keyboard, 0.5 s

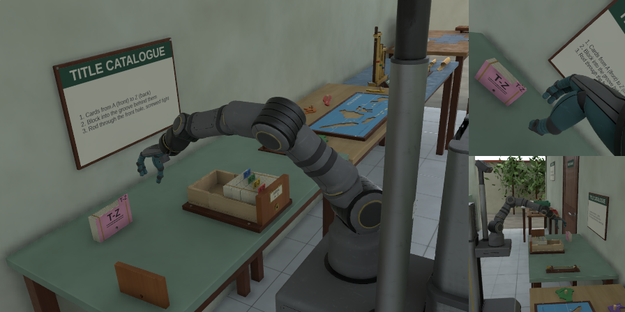R -274 523 1121, -20 97 12, -82 -23 53, 43, tips 13 12 105, 18 67 105, 3 68 105. Base. Camera 677, -3 39 92, 100 7 0

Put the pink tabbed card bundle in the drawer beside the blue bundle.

> a90 f19 s19 i2 j4
